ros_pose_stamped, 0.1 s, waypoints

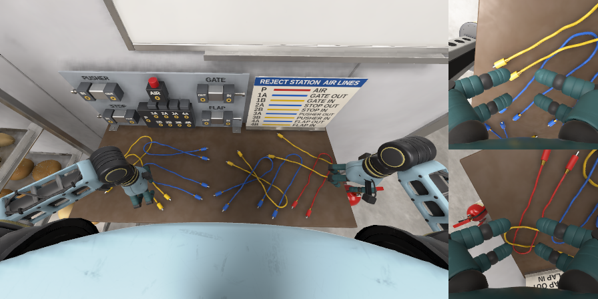R 288 -386 131, 0 0 -100, 29 96 0, 27, tips 19 -21 109, 19 22 110, -19 22 110, -19 -22 110. L 264 274 89, 0 0 -100, 95 31 0, 25, tips 19 20 109, 19 -22 110, -19 -22 110, -19 21 110. Base. Head 1 62. Camera 116 1 675, 47 1 -88, 2 -100 0
right_pose: {position: {x: 0.2884, y: -0.3863, z: 0.1307}, orientation: {x: 0.147, y: 0.989, z: 0.001, w: 0.000}}
right_gripper: {position: 0.0265}
right_thumb: {thumb_x: 0.0186, thumb_y: -0.0209, thumb_z: 0.1091}
right_index: {index_x: 0.0186, index_y: 0.0218, index_z: 0.1096}
right_middle: {middle_x: -0.0186, middle_y: 0.0218, middle_z: 0.1096}
right_ring: {ring_x: -0.0186, ring_y: -0.0219, ring_z: 0.1095}
left_pose: {position: {x: 0.2640, y: 0.2738, z: 0.0889}, orientation: {x: -0.587, y: -0.810, z: -0.001, w: 0.003}}
left_gripper: {position: 0.0251}
left_thumb: {thumb_x: 0.0186, thumb_y: 0.0198, thumb_z: 0.1089}
left_index: {index_x: 0.0186, index_y: -0.0215, index_z: 0.1095}
left_middle: {middle_x: -0.0186, middle_y: -0.0215, middle_z: 0.1095}
left_ring: {ring_x: -0.0186, ring_y: 0.0215, ring_z: 0.1095}
base: {forward: 0.0000, left: 0.0000, turn_left: 0.000}
head: {pan: 0.022, tilt: 1.079}

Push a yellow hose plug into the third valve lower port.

right_pose: {position: {x: 0.2889, y: -0.3868, z: 0.1303}, orientation: {x: 0.143, y: 0.990, z: 0.002, w: 0.000}}
right_gripper: {position: 0.0247}
right_thumb: {thumb_x: 0.0186, thumb_y: -0.0182, thumb_z: 0.1076}
right_index: {index_x: 0.0186, index_y: 0.0203, index_z: 0.1091}
right_middle: {middle_x: -0.0186, middle_y: 0.0203, middle_z: 0.1091}
right_ring: {ring_x: -0.0186, ring_y: -0.0203, ring_z: 0.1090}
left_pose: {position: {x: 0.2616, y: 0.2593, z: 0.0802}, orientation: {x: -0.691, y: -0.723, z: 0.002, w: 0.001}}
left_gripper: {position: 0.0245}
left_thumb: {thumb_x: 0.0186, thumb_y: 0.0171, thumb_z: 0.1073}
left_index: {index_x: 0.0186, index_y: -0.0206, index_z: 0.1075}
left_middle: {middle_x: -0.0186, middle_y: -0.0206, middle_z: 0.1075}
left_ring: {ring_x: -0.0186, ring_y: 0.0205, ring_z: 0.1076}
base: {forward: 0.0009, left: -0.0007, turn_left: -0.001}
head: {pan: 0.014, tilt: 1.071}
